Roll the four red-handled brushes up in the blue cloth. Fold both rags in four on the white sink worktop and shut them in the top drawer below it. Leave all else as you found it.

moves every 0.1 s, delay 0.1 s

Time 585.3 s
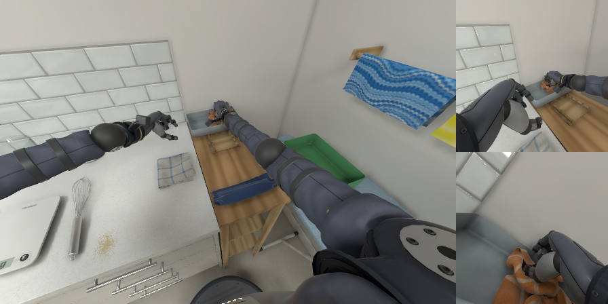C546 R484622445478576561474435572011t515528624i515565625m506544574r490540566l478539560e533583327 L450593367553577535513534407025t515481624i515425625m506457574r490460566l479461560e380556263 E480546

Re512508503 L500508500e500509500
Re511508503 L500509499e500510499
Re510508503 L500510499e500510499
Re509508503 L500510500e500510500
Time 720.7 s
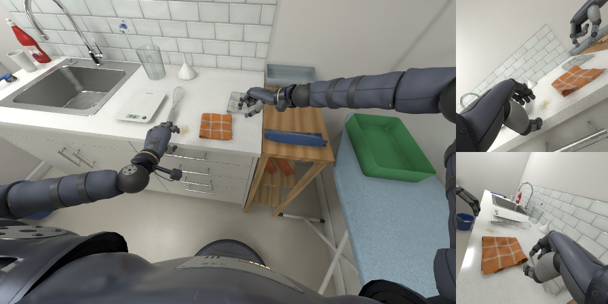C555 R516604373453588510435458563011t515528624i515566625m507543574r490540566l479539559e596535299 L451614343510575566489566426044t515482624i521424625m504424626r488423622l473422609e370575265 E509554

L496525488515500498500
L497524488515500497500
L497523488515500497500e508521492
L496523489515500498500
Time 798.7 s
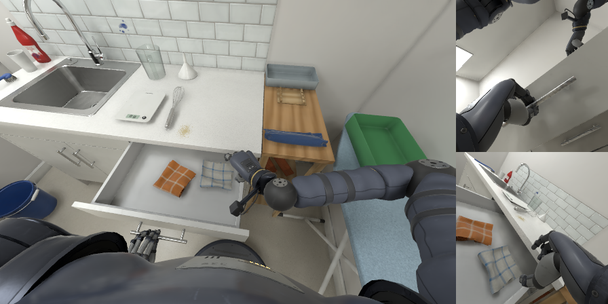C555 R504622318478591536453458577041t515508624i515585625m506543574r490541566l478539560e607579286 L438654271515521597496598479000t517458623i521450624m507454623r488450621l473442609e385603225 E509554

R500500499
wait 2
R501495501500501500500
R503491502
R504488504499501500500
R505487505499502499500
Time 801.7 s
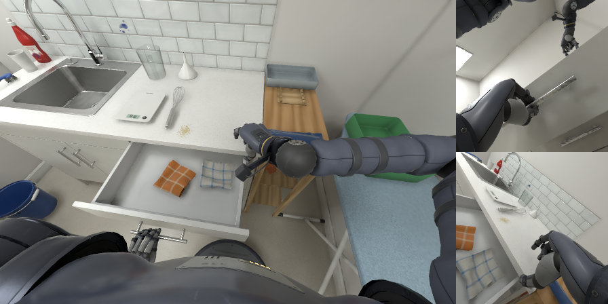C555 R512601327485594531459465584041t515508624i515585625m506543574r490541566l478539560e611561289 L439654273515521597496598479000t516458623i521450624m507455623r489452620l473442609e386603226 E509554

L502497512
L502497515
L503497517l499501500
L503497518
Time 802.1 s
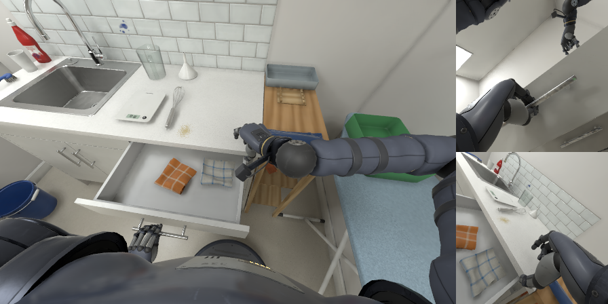C555 R512601327485594531459465584041t515508624i515585625m506543574r490541566l478539560e611561289 L439654277515521597497598479000t516458623i521450624m507455623r489453619l473443609e386604227 E509554

L503497519l500501500
L503497521l500501500
L504497524
L504497526l500501500
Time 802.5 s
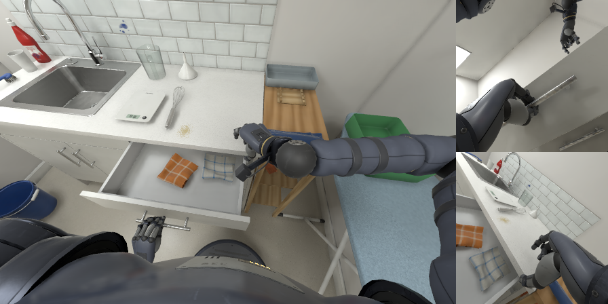C555 R512601327485594531459465584041t515508624i515585625m506543574r490541566l478539560e611561289 L440654284515521597497598479000t516458623i521450624m507455623r489453619l473444609e386605230 E509554

L504497527l500502500
L504497528
L505497529
L505497530l501502499
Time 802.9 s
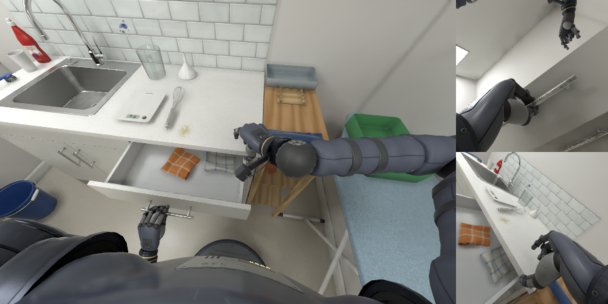C555 R512601327485594531459465584041t515508624i515585625m506543574r490541566l478539560e611561289 L442654294515521597497598479000t516457623i521450624m507455623r489453619l472445609e386606234 E509554

L505497531
L505497532
L505497532
L505497532
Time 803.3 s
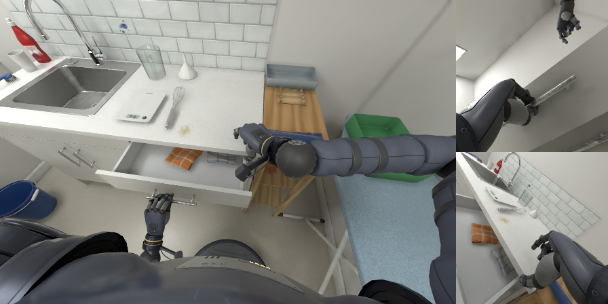C555 R512601327485594531459465584041t515508624i515585625m506543574r490541566l478539560e611561289 L444654306515521597496598479000t516457623i521450624m507455623r489453619l473446609e387608238 E509554

L505496531
L504496531
L504496530
L504496529l500501500
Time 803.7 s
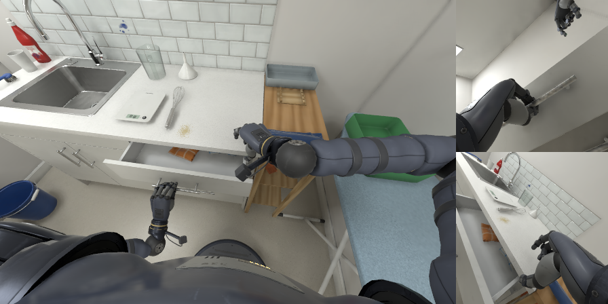C555 R512601327485594531459465584041t515508624i515585625m506543574r490541566l478539560e611561289 L445654318515521597496598479000t516457623i521450624m507455623r489453619l473446609e389610243 E509554

L504496527
L504496526
L504496525l500502499
L503496523
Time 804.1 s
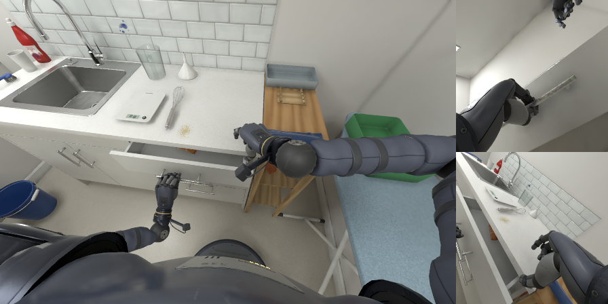C555 R512601327485594531459465584041t515508624i515585625m506543574r490541566l478539560e611561289 L447654329515521597496598479000t516457623i521450624m507455622r489453619l472446609e391612248 E509554

L503496521
L503496519
L502496516
L502496515
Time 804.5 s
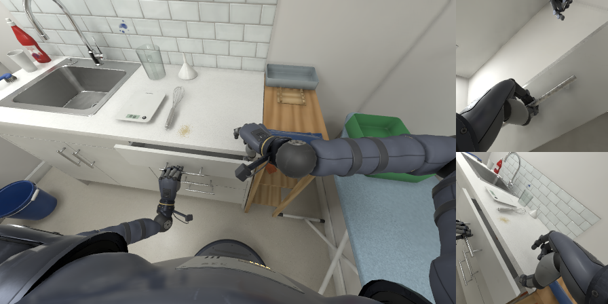C555 R512601327485594531459465584041t515508624i515585625m506543574r490541566l478539560e611561289 L448654337515521597496598479000t516457623i521450624m507455622r489453619l472446609e393613252 E509554

L502496513
L502496512
L501496510
L501496508
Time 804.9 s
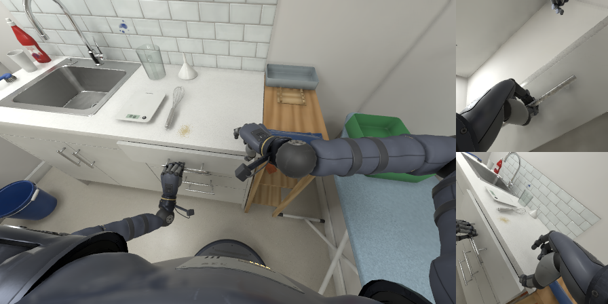C555 R512601327485594531459465584041t515508624i515585625m506543574r490541566l478539560e611561289 L449654341515521597496598479000t516457623i521450624m507455622r489453619l472446609e395614254 E509554

L501496507
L501496506
L501496505
L501496505
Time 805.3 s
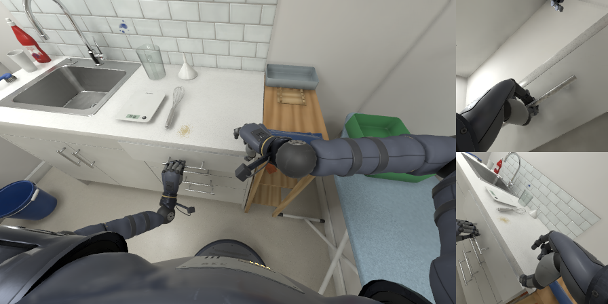C555 R512601327485594531459465584041t515508624i515585625m506543574r490541566l478539560e611561289 L449654344515521597496598479000t516457623i521450624m507455622r489453619l472446609e396615255 E509554

hold
hold
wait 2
L500496503
L501496504
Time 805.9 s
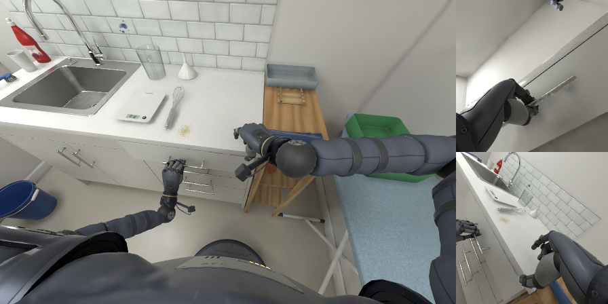C555 R512601327485594531459465584041t515508624i515585625m506543574r490541566l478539560e611561289 L449654344515521597496598479000t516457623i521450624m507455622r489453619l472446609e396615255 E509554

L501496506
L501496506
L501496506
L501496506
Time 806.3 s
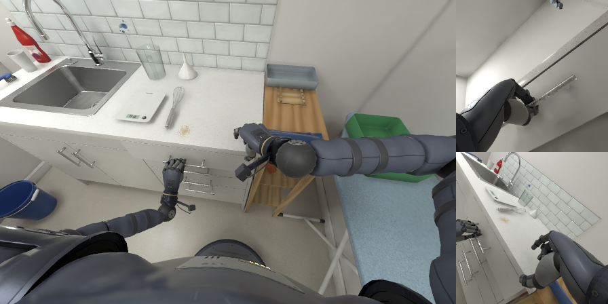C555 R512601327485594531459465584041t515508624i515585625m506543574r490541566l478539560e611561289 L450654346515521597496598479000t516457623i521450624m507455622r489453619l472446609e397615256 E509554

L501496506
L501496506
L501496507
L501496508
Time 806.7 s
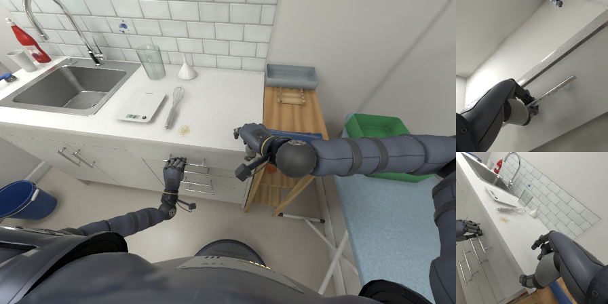C555 R512601327485594531459465584041t515508624i515585625m506543574r490541566l478539560e611561289 L450654347515521597496598479000t516457623i521450624m507455622r489453619l472446609e397615257 E509554

L501496508
L501496508
L501496508
L501496508
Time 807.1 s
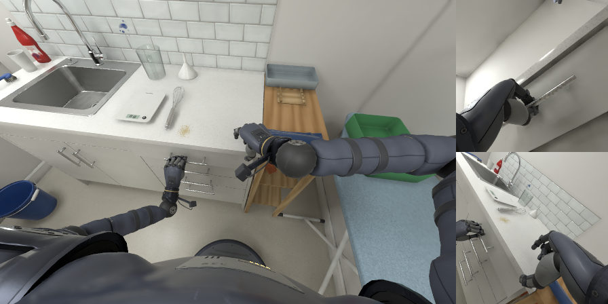C555 R512601327485594531459465584041t515508624i515585625m506543574r490541566l478539560e611561289 L450654350515521597496598479000t516457623i521450624m507455622r489453619l472446609e398616258 E509554

L501496508
L501496508
L501496507
L501496504
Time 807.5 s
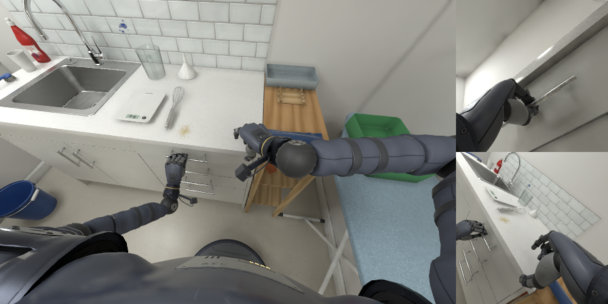C555 R512602327485594531459465584041t515508624i515585625m506543574r490541566l478539560e611561289 L451654353515521597496598479000t516458623i521450624m507455622r489453619l472446609e399616259 E509554

L500498498500500500500
L499497496l501502500
hold
hold
